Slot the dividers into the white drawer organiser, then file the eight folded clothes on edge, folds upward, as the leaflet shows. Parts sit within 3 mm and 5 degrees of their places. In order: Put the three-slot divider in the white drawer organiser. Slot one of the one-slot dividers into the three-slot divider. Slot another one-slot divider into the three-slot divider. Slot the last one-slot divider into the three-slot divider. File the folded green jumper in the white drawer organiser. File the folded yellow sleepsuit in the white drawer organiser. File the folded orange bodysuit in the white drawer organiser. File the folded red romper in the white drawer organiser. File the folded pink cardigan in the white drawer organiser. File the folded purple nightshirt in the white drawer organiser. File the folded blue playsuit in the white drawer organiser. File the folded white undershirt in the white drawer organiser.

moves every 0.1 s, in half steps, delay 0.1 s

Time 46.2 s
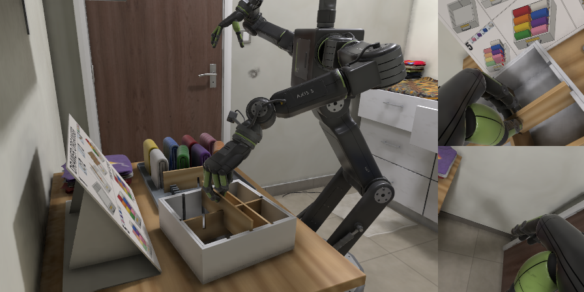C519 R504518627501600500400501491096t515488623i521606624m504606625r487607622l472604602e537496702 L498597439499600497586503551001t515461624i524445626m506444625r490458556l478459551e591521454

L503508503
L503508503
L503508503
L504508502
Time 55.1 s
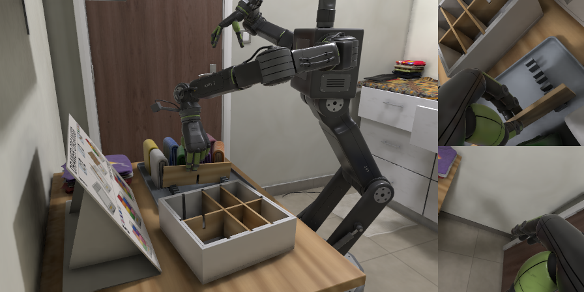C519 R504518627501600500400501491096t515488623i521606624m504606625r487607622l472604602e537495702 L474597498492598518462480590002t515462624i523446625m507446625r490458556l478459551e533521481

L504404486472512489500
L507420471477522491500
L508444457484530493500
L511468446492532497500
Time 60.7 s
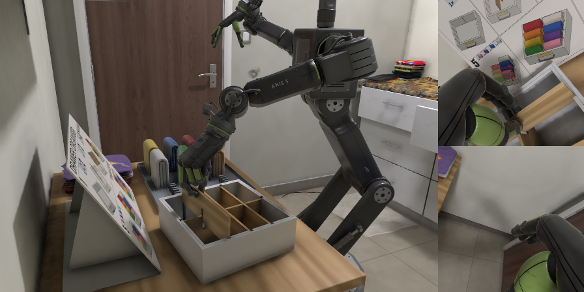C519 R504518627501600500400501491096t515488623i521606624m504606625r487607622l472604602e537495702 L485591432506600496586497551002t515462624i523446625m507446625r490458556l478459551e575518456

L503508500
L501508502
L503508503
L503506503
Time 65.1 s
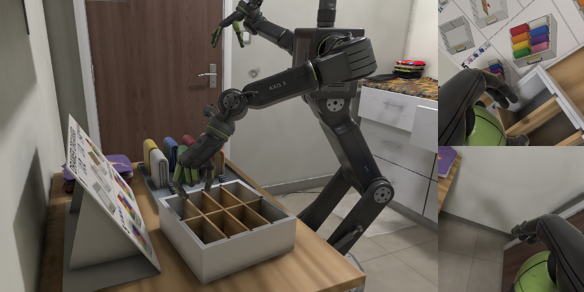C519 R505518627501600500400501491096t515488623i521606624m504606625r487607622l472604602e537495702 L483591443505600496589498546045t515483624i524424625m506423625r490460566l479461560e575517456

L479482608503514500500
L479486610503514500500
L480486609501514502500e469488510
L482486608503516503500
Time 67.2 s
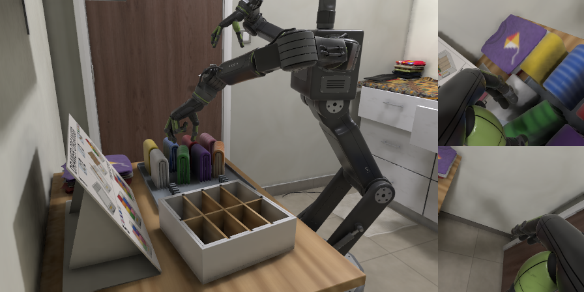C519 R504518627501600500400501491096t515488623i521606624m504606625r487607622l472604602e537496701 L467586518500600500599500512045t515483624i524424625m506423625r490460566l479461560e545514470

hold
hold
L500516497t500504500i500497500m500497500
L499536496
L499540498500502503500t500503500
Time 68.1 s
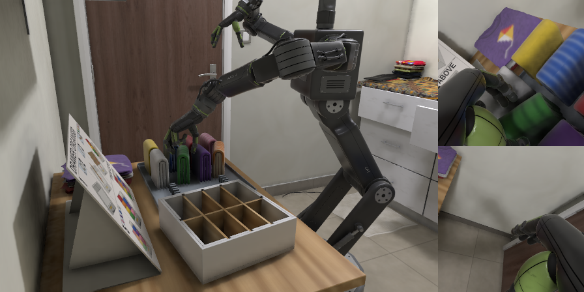C519 R504518627501600500400501491096t515488623i521606624m504606625r487607622l472604602e537496701 L466596517500600500599500511051t515486624i524421625m506420625r490460566l479461560e544520471

L501502502
L503498500
hold
hold
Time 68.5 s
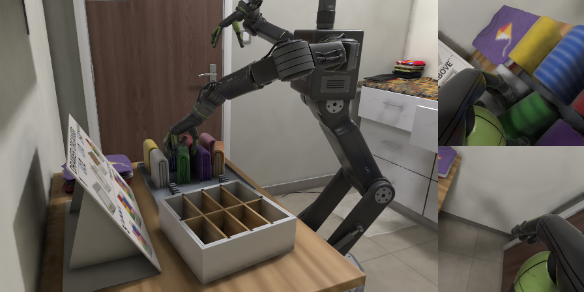C519 R504518627501600500400501491096t515488623i521606624m504606625r487607622l472604602e537496701 L467597517500600500599500511051t515486624i524421625m506420625r490460566l479461560e544520471

hold
Lt500494500i500505500m500505500
hold
Li500505500
Lt500496500i500505500m500505500
Lt500496500i500505500
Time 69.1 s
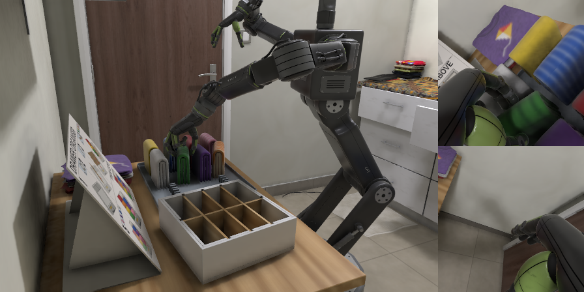C519 R504518627501600500400501491096t515488623i521606624m504606625r487607622l472604602e537496701 L466597517500600500599500511040t515481624i524426625m506425625r490460566l479461560e544520471

Li500504500m500504500
Lt500501500i500499500m500505500
Lt500499500i499501500m500501500
Lt501493499i499503500m500501500r500500499l500500499
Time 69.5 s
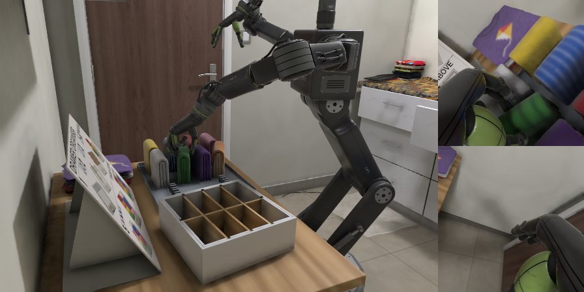C519 R504518627501600500400501491096t515488623i521606624m504606625r487607622l472604602e537496701 L466597517500600500599500511037t515480625i524428625m506430625r490460566l479461560e544520471

Lt501488498i499505499m500502499r500500497l500500497
Lt501488498i500506499m500504499l501500497
Lt501488498i500507499m500506498r500500497
Lt501489498m500507498r500500497l501499497
Li499508499
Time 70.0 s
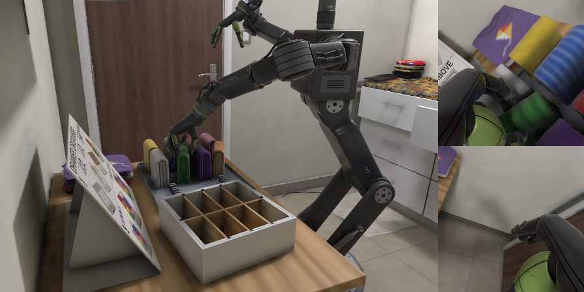C519 R504518627501600500400501491096t515488623i521606624m504606625r487607622l472604602e537496701 L466597517500600500599500511032t515476624i524430626m506430625r490460562l479461557e544520471

Lr500500497l500500498
L501478502r500499497l500500498
L501442502e506468498
L500408500t501488497r500499498l500499498e512454492
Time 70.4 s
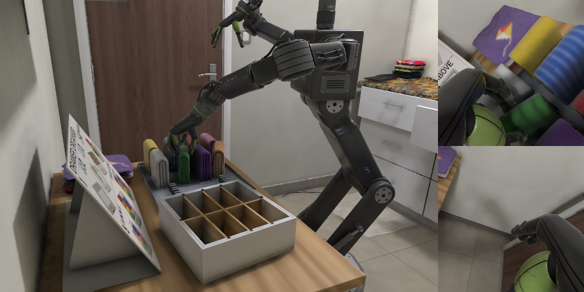C519 R504518627501600500400501491096t515488623i521606624m504606625r487607622l472604602e537496701 L466594517500600500599500511030t515476624i524432626m506432625r490460559l479461553e545517471

L502392499e515456493
L505390493e519456492
L516404481499498498500i499507498m500505499r500499499l500499499e531462487
L530420461500494500500
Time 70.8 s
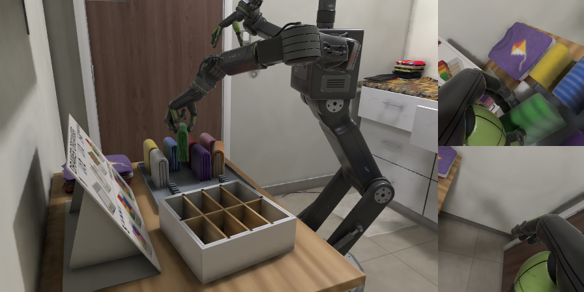C519 R504518628501600500400501491096t515488623i521606624m504606625r487607622l472604602e537496702 L467572516499600500599501512028t515475624i524432626m506432625r490459557l478460552e550507468

L551464433500490500500
L561492414500488500500r500499499l500499499
L565506407502488499500
L565506410502486499500
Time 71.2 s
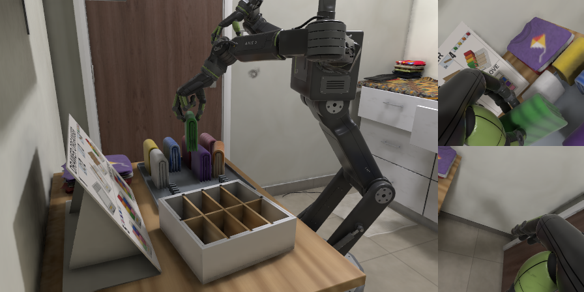C519 R505518627501600500400501491096t515488623i521606624m504606625r487607622l472604602e537496701 L478565500499600500598501519027t515474624i523433625m507433625r490458556l478458551e568510459

L564506411499486498500e586524474
L563504414499488498500
L563504414500488500500
L565506413500488500500
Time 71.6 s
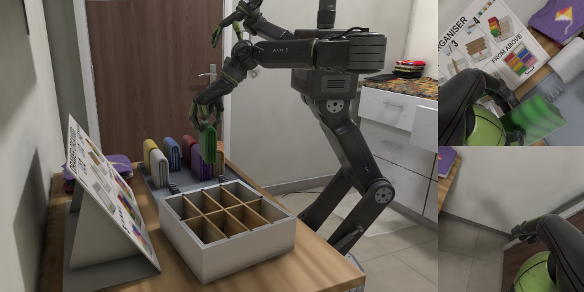C519 R504518627501600500400501491096t515488623i521606624m504606625r487607622l472604602e537495702 L492567480500600500596500529027t515474624i523433625m507433625r490458556l478458551e588517454

L564506411499488498500
L564506411499486498500
L564504411500486500500e570538511
L564504411500488500500
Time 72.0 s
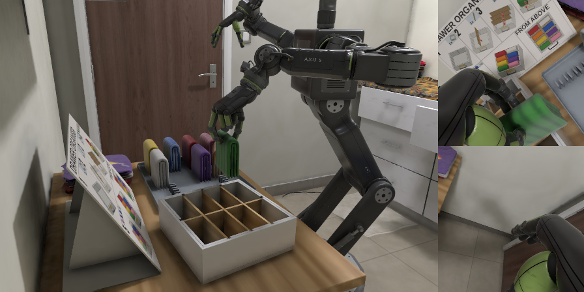C519 R505518627501600500400501491096t515488623i521606624m504606625r487607622l472604602e537496701 L506569460500600500592500538027t515474624i523433625m507433625r490458556l478458551e606525455

L563504414499488498500
L562504416499488498500
L559504421500488500500e543526516
L549510434500490500500
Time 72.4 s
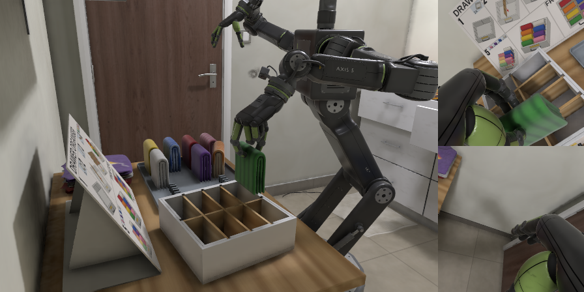C519 R505518627501600500400501491096t515488623i521606624m504606625r487607622l472604602e537496701 L520570441500600500588499547027t515474624i523433625m507433625r490458556l478458551e618531458

L535522455499492498500
L520522475
L508510491
hold
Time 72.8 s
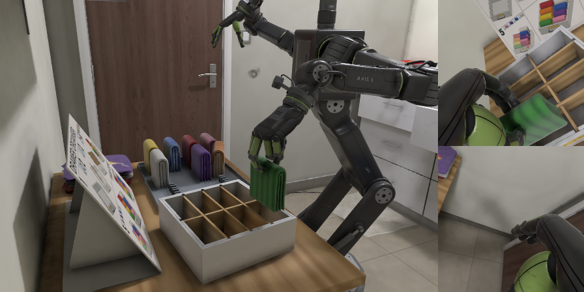C519 R505518627501600500400501491096t515488623i521606624m504606625r487607622l472604602e537496702 L526575431501600500586499551027t515474624i523433625m507433625r490458556l478458551e621533460

hold
hold
hold
L501496504t500490498m499505498
L500496506
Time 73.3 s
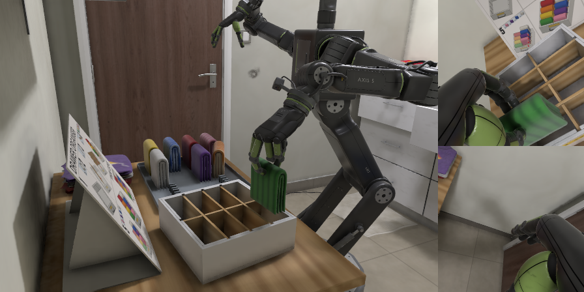C519 R505518627501600500400501491096t515488623i521606624m504606625r487607622l472604602e537496701 L526575431501600500586499551027t515474624i523433625m506433625r490458556l478458551e621532460

hold
hold
hold
L500516500500498500500
L502536499
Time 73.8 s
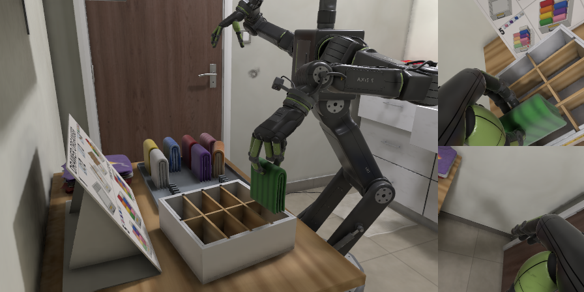C519 R505518627501600500400501491096t515488623i521606624m504606625r487607622l472604602e537496701 L526575432501600500586499551027t514474624i523433625m506433625r490458556l478458551e621532460

L502554499
L501564502e497504500
L503562503e497506500
L501552502501500502500
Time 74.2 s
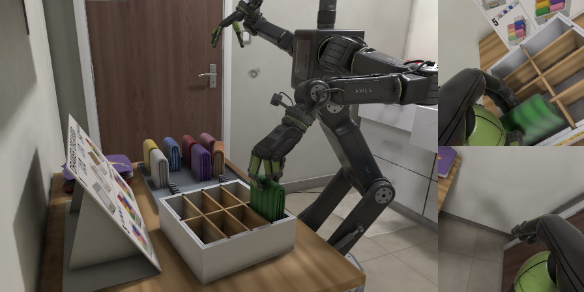C519 R505518627501600500400501491096t515488623i521606624m504606625r487607622l472604602e537496701 L526588431501600500586499551027t514474624i523433625m506433625r490458556l478458551e621533459

L501538502
L503524503
L501510504
hold
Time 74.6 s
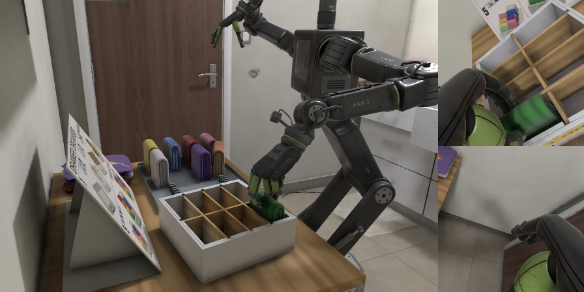C519 R505518627501600500400501491096t515488623i521606624m504606625r487607622l472604602e537496701 L526596431501600501586499552027t514474624i523433625m506433625r490458556l478458551e620532459

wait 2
Lt501495499i500503499m500502499
Lt499500500i500499500m500500501
Lt500502500i500498500m500498500
Lt500504500i500496500m500496500
Lt500507500i500492500m500492500r500501502l500501501
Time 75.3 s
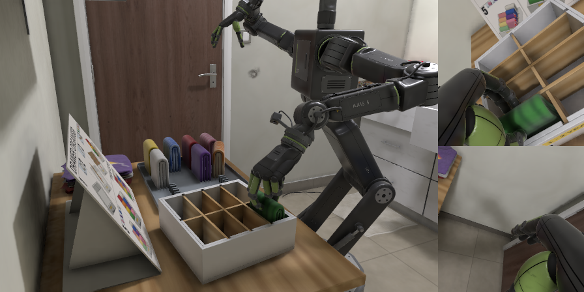C519 R505518627501600500400501491096t515488623i521606624m504606625r487607622l472604602e537496701 L526596431501600501586499551032t514477624i523431625m506431625r490458556l478458551e620532459

Lt501507500m500492500r500503503l501503503
Lt501504500m500495500r500502506l500501504
Lr500501504l501501503
L500478503r500500503l501501506
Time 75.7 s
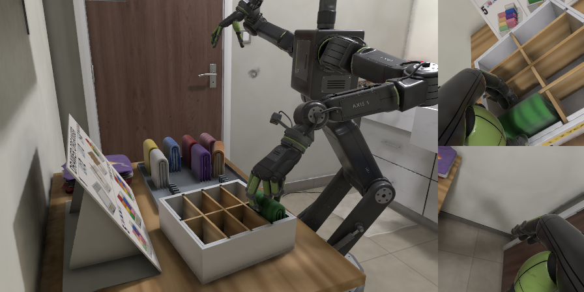C519 R505518627501600500400501491096t515488623i521606624m504606625r487607622l472604602e537496701 L526596431501600501586499551045t515483624i523424625m506424625r490460561l478460554e620532459

L497442505r500500502
L481430524r500500502
L456448553r500500502e470494489
L437470575499502498500r500500502
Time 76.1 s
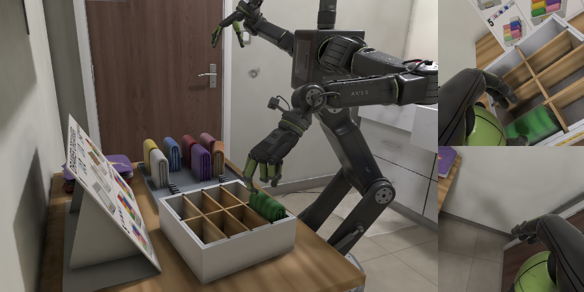C519 R505517627501600500400501491096t515488623i521606624m504606625r487607622l472604602e537496701 L521585437501600501586499551045t515483624i523424625m506423625r490460564l479461559e617531458

L430486584500504500500m501500500r500500502
L429496587500504500500
L430496584
L431496585500502500500
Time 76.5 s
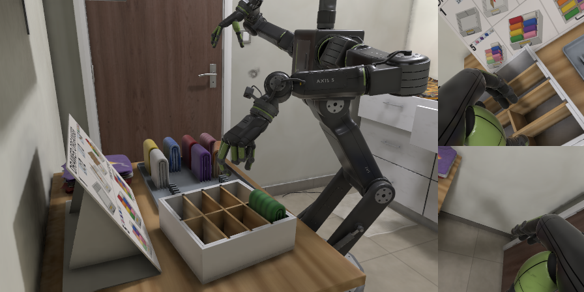C519 R504518627501600500400501491096t515488623i521606624m504606625r487607622l472604602e537496701 L505583455501600500587499550045t515483624i523424625m507424625r490460566l479461559e601524454

L432496584500504500500
L431496585
L431494585500502503500
L431494585500504503500
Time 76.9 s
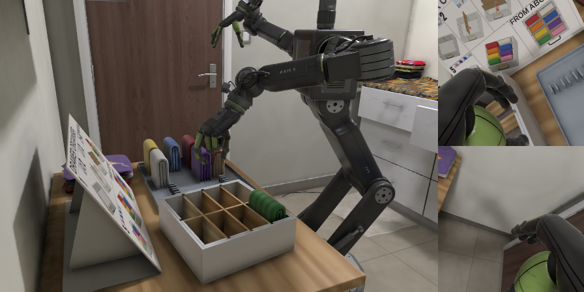C519 R504518627501600500400501491096t515488623i521606624m504606625r487607622l472604602e537496701 L489583474501600500588499548045t515483624i523424625m507424625r490460566l479461559e580516455

L431494583500504500500
L431496583
L432496584500502500500
L431494585500504503500e407484551
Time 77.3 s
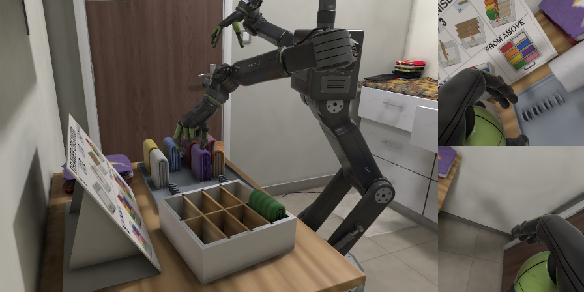C519 R504518627501600500400501491096t515488623i521606624m504606625r487607622l472604602e537496701 L474583492501600500589499546045t515483624i523424625m507424625r490460566l479461559e558512463

L431494583
L431494583498502501500
L431496583500504500500
L430496584e425498575
